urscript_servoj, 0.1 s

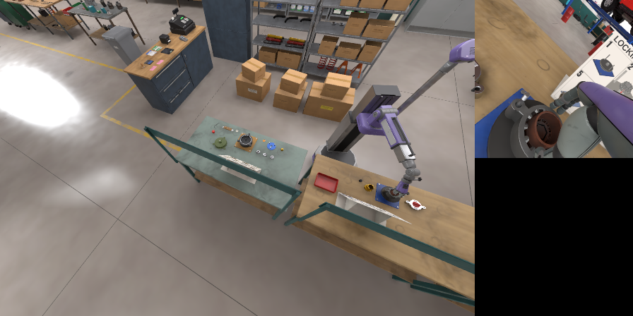R joints -10 86 114 -15 -51 26, 747 97 113, 0 0 -100, 98 -18 0, 64, tips 15 8 122, 24 87 123, 6 87 123, -9 31 78, -18 32 70. Torso joints 711. Base. Camera 1362 -1116 1626, -45 -16 -88, -17 98 -9
servoj([-0.1706, 1.4929, 0.114, -0.2656, -0.8947, 0.4493])
rq_move(80)
set_thumb([0.015, 0.008, 0.122])
set_index([0.024, 0.087, 0.123])
set_middle([0.006, 0.087, 0.123])
set_ring([-0.009, 0.031, 0.078])
set_little([-0.018, 0.032, 0.070])
set_torso([0.711])
set_base([0.000, 0.000, 0.0000])

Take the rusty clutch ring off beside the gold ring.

servoj([-0.1715, 1.4826, 0.115, -0.2701, -0.8852, 0.4547])
rq_move(125)
set_thumb([0.015, 0.018, 0.122])
set_index([0.024, 0.079, 0.123])
set_middle([0.006, 0.077, 0.123])
set_ring([-0.008, 0.031, 0.077])
set_little([-0.018, 0.033, 0.071])
set_base([0.000, 0.000, -0.0003])
